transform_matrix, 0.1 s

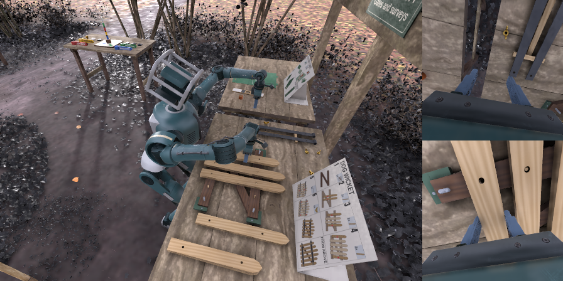R 430 12 53, 0 0 -100, 0 -100 0, 49. L 433 451 141, 0 0 -100, -1 -100 0, 64. Base. Camera 407 -818 922, -16 71 -68, 97 24 2
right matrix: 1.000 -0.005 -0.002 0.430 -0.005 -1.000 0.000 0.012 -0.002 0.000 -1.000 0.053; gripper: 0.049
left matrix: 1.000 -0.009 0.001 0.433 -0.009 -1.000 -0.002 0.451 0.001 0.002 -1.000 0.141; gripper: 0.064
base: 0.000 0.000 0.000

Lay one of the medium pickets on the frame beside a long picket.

right matrix: 1.000 -0.004 -0.002 0.430 -0.004 -1.000 0.000 0.012 -0.002 0.000 -1.000 0.049; gripper: 0.040
